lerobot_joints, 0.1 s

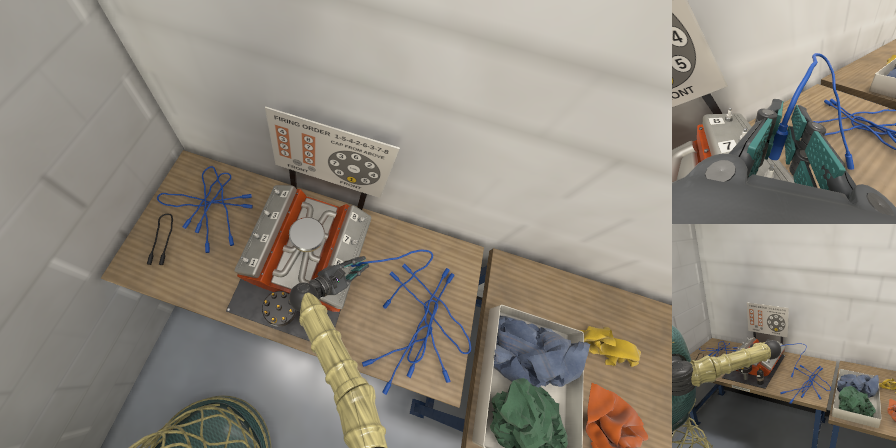R joints 87 9 61 81 14 74 140, 967 84 238, 94 -15 -31, -27 -88 -39, 15. Torso joints 821. Base. Camera 638 -45 1303, 32 25 -91, 71 -70 6
{"j1.pos": 86.9, "j2.pos": 8.8, "j3.pos": 61.4, "j4.pos": 80.7, "j5.pos": 13.7, "j6.pos": 73.8, "j7.pos": 140.0, "grip.pos": 14, "t1.pos": 820.6, "forward.pos": 0.0, "left.pos": 0.0, "turn_left.pos": 0.0}

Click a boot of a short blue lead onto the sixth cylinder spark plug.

{"j1.pos": 86.5, "j2.pos": 8.6, "j3.pos": 61.2, "j4.pos": 80.5, "j5.pos": 13.1, "j6.pos": 74.1, "j7.pos": 140.5, "grip.pos": 0, "t1.pos": 820.6, "forward.pos": -0.2, "left.pos": 0.0, "turn_left.pos": 0.0}
